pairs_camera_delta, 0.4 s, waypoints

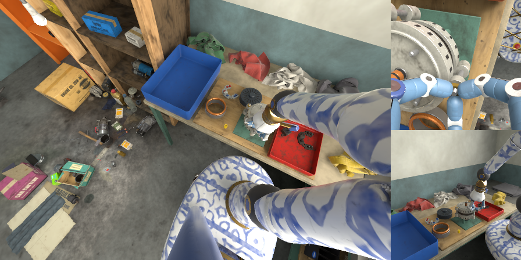R 262 -9 631, 10 23 97, -76 64 -7, 8, tips 0 -13 133, 10 5 131, -10 5 132. Base. Camera 711, 0 -40 -91

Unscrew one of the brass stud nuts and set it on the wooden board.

position x=+0 y=+0 z=+1 rotation rx=-1.9 ry=-4.3 rz=-18.1 grip=+7 thumb thumb_x=+0 thumb_y=-4 thumb_z=+0 index index_x=+3 index_y=+3 index_z=+0 middle middle_x=-4 middle_y=+2 middle_z=+0 | base forward=+0 left=+0 turn_left=+0.0
